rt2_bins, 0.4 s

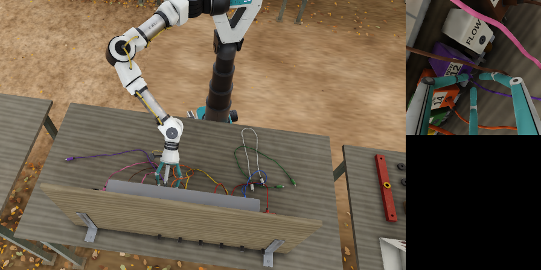R 660 -441 102, 67 -26 -70, -65 24 -72, 28, tips 0 -19 200, 18 11 200, -18 11 200. Base. Camera 1186 -473 1426, -50 16 -85, 23 97 5

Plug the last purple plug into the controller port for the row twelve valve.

0 84 140 148 128 128 121 219 128 128 128 128 128 128 128 128 128 128 128 128
